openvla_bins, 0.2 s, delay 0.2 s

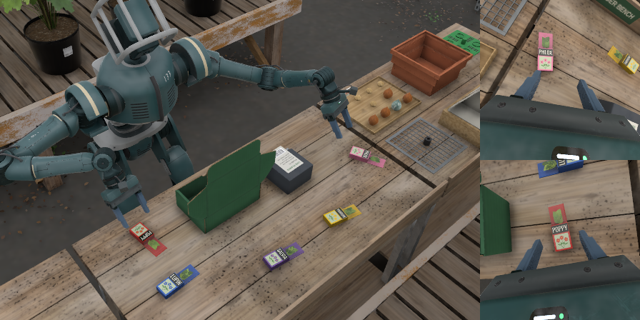R -326 176 1629, 37 85 36, -68 52 -51, 72. L 373 -109 1876, 41 85 33, -57 52 -63, 72. Base. Camera 1382, 2 -70 -72

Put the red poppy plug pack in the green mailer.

128 128 128 128 128 128 167 141 134 134 132 121 121 166 128 128 128
